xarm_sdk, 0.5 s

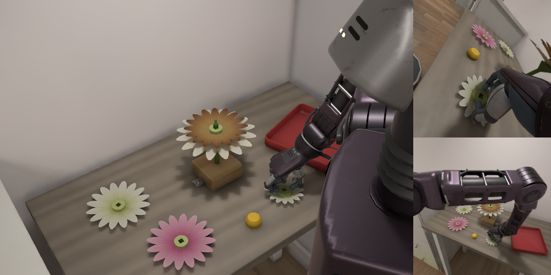R 242 -443 7, 0 0 -100, 84 54 0, 15, tips 14 20 91, 15 57 91, 5 37 57, -8 35 51, -18 34 46. Base. Camera 101 328 819, 30 -71 -64, -93 -36 -4
arm.set_servo_cartesian([241.7, -442.7, 6.9, 179.8, -0.1, 122.5])
arm.set_gripper_position(156)
arm.move_thumb(14.1, 19.6, 90.6)
arm.move_index(14.5, 57.3, 90.6)
arm.move_middle(5.0, 36.8, 57.3)
arm.move_ring(-8.1, 34.8, 50.9)
arm.move_little(-17.6, 33.7, 46.3)
base.move(0.0, 0.0, 0.0)

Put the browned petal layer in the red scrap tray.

arm.set_servo_cartesian([241.1, -443.2, 45.4, 179.9, -0.1, 122.8])
arm.set_gripper_position(227)
arm.move_thumb(13.1, 15.6, 90.5)
arm.move_index(14.0, 62.0, 90.6)
arm.move_middle(5.0, 36.8, 60.3)
arm.move_ring(-8.1, 34.7, 52.9)
arm.move_little(-17.6, 33.2, 47.7)
base.move(0.1, -0.2, 0.0)
